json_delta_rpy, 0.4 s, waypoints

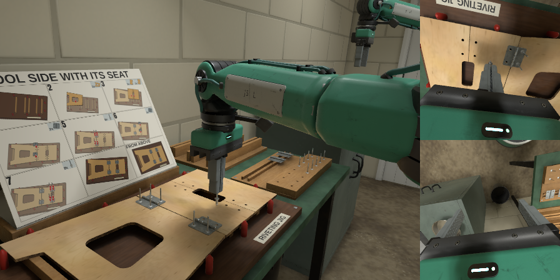R 458 -343 320, 0 0 -100, 0 100 0, 110. L 531 507 83, 0 0 -100, 1 100 0, 1. Base. Camera 218 972 338, 56 -78 -27, -81 -59 4

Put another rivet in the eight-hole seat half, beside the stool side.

{"left": {"position": {"x": 1.0, "y": 42.8, "z": 0.0}, "rotation": {"roll": 0.0, "pitch": 0.0, "yaw": 0.3}, "grip": 0.00}}
